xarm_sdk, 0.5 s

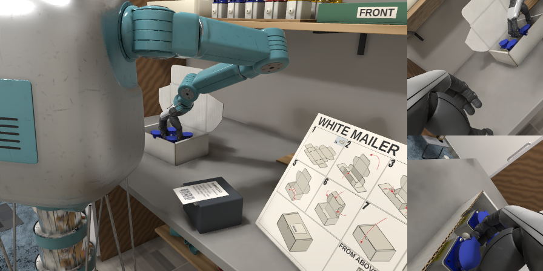R 423 -171 871, 12 -8 -99, 56 83 0, 55, tips 15 11 124, 22 82 125, 4 82 126. L 405 253 973, 12 -12 -99, -70 70 -17, 35, tips 15 -22 124, 21 -72 125, 4 -72 125. Base. Camera -638 -470 1269, 93 17 -33, 18 -98 2
right.set_servo_cartesian([422.8, -170.6, 871.1, 180.0, 8.1, 146.2])
right.set_gripper_position(488)
right.move_thumb(15.4, 11.4, 124.4)
right.move_index(21.7, 81.6, 125.4)
right.move_middle(3.7, 81.5, 125.5)
left.set_servo_cartesian([405.0, 253.3, 972.9, -170.1, 0.0, -135.0])
left.set_gripper_position(312)
left.move_thumb(15.5, -21.6, 124.0)
left.move_index(21.3, -72.0, 124.8)
left.move_middle(3.7, -71.6, 125.1)
base.move(0.0, 0.0, 0.0)

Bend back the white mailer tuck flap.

right.set_servo_cartesian([421.6, -171.1, 917.1, 179.7, 7.7, 146.2])
right.set_gripper_position(584)
right.move_thumb(15.4, 5.5, 124.5)
right.move_index(21.7, 86.8, 125.4)
right.move_middle(3.7, 86.9, 125.5)
left.set_servo_cartesian([405.1, 253.3, 972.8, -170.1, 0.0, -135.0])
left.set_gripper_position(315)
left.move_thumb(15.8, -21.7, 123.9)
left.move_index(21.4, -72.1, 124.8)
base.move(0.2, 0.1, 0.0)
